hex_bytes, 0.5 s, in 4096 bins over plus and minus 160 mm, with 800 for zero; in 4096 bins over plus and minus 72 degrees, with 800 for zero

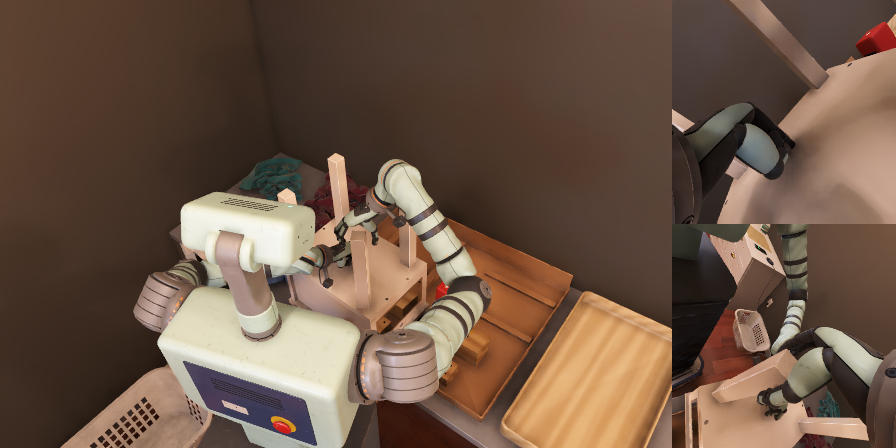R -31 896 872, -1 100 0, -100 -1 6, 61, tips 13 2 104, 18 76 106, 4 76 106. L -51 1129 1022, 33 91 27, -71 42 -57, 0, tips 17 -37 68, 14 -41 105, 5 -36 63. Base. Camera 1373, -6 69 72, 100 9 0

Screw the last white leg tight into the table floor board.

7CE7F87AC8227FC81B412800800800800800800800800800800800800800800800FFF800800800800800800800800800800800800
